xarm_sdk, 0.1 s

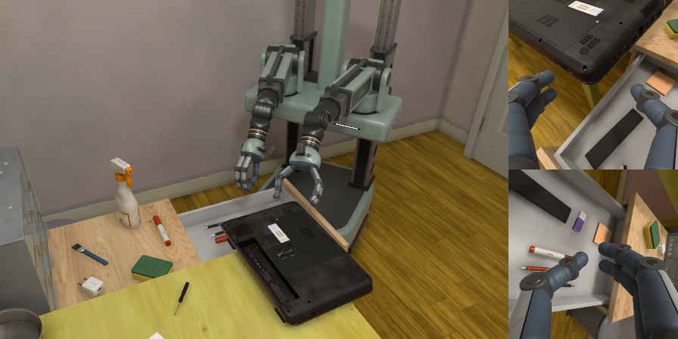R 658 -11 203, 70 12 -70, 71 -22 67, 11, tips 0 -15 145, 12 14 147, -12 14 147. L 715 175 264, 82 11 -56, 4 -99 -13, 90, tips 0 54 146, 12 -53 147, -12 -53 147. Camera 1652 529 1000, -74 -38 -55, -46 89 1
right.set_servo_cartesian([658.0, -11.4, 203.3, 136.5, -13.9, 85.6])
right.set_gripper_position(76)
right.move_thumb(0.0, -14.6, 145.5)
right.move_index(11.5, 13.9, 146.7)
right.move_middle(-11.5, 13.8, 146.6)
left.set_servo_cartesian([715.0, 175.2, 263.7, -166.7, -55.1, -8.6])
left.set_gripper_position(605)
left.move_thumb(0.0, 54.0, 145.6)
left.move_index(11.5, -52.8, 147.0)
left.move_middle(-11.5, -52.7, 146.7)

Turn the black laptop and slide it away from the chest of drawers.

right.set_servo_cartesian([658.0, -11.3, 203.2, 136.5, -13.9, 85.6])
right.set_gripper_position(78)
right.move_thumb(0.0, -14.9, 145.6)
right.move_index(11.5, 14.3, 146.9)
right.move_middle(-11.5, 14.1, 146.8)
left.set_servo_cartesian([744.0, 180.2, 263.8, -171.0, -55.5, -1.9])
left.set_gripper_position(610)
left.move_thumb(0.0, 54.2, 145.6)
left.move_index(11.5, -53.7, 146.8)
left.move_middle(-11.5, -53.4, 146.3)
